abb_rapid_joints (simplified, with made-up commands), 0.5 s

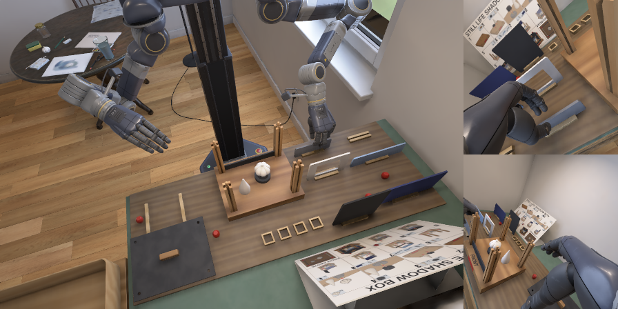R joints 78 47 -42 110 91 -94 -17, 410 -274 1157, 13 39 -91, 78 53 34, 96, tips 15 -12 123, 21 106 124, 4 106 125, -13 107 122, -28 104 102. L joints 75 75 -117 117 28 -53 65, 431 247 938, 1 0 -100, -100 1 -1, 19, tips 15 -30 124, 23 -64 125, 7 -64 125, -10 -40 66, -22 -40 59. Torso joints 667. Base. Camera 953 -127 1708, -59 7 -80, 27 95 -12
T_ROB_R: MoveAbsJ [77.6,46.9,-42.1,110.3,91.4,-93.7,-17.5], v10, fine, tool0;
T_ROB_R: g_MoveTo 96.0;
T_ROB_R: Set_thumb [15.0,-12.0,123.1];
T_ROB_R: Set_index [21.1,105.6,124.2];
T_ROB_R: Set_middle [4.0,106.3,125.3];
T_ROB_R: Set_ring [-12.5,106.7,121.6];
T_ROB_R: Set_little [-28.1,104.4,102.2];
T_ROB_L: MoveAbsJ [74.9,74.5,-117.1,117.0,27.7,-53.4,65.3], v10, fine, tool0;
T_ROB_L: g_MoveTo 19.0;
T_ROB_L: Set_thumb [15.3,-30.0,124.4];
T_ROB_L: Set_index [23.3,-63.7,125.1];
T_ROB_L: Set_middle [6.6,-64.2,124.9];
T_ROB_L: Set_ring [-10.1,-40.2,65.8];
T_ROB_L: Set_little [-21.6,-39.5,59.1];
Set_torso [667.4];
Set_base [0.0,0.0,0.0];

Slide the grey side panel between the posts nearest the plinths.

T_ROB_L: MoveAbsJ [75.1,69.8,-120.4,113.0,22.4,-51.2,65.5], v80, fine, tool0;
T_ROB_L: Set_thumb [15.3,-30.1,124.4];
T_ROB_L: Set_ring [-10.2,-41.0,65.8];
T_ROB_L: Set_little [-21.3,-39.5,58.5];
Set_base [-0.2,-0.1,0.0];
